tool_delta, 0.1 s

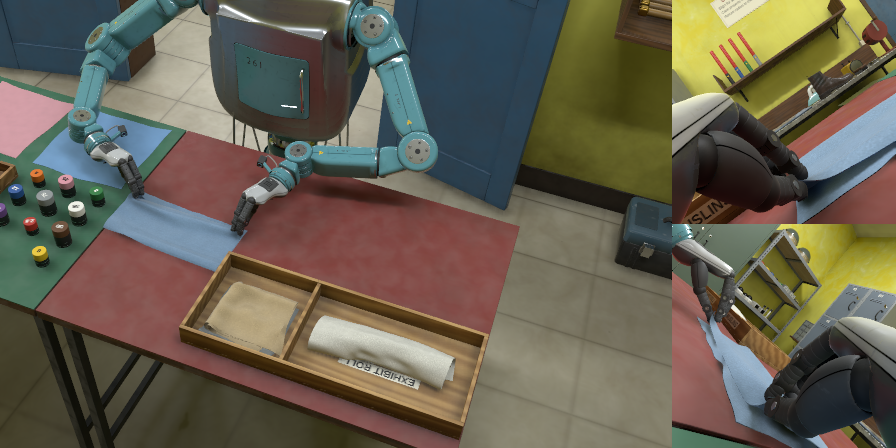R -400 1239 1327, 46 75 -48, 47 -66 -58, 0, tips 15 44 123, 21 54 125, 4 54 125. L -150 1239 1219, -44 75 -49, 34 65 68, 0, tips 15 -39 125, 23 -50 125, 5 -48 126. Base. Camera 2025, 4 70 71, 100 -6 0

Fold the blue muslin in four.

R506497500499498497500t501510496i500491496m500496498 L501506497502500501500t502481492i497512495m500506497 B500500500
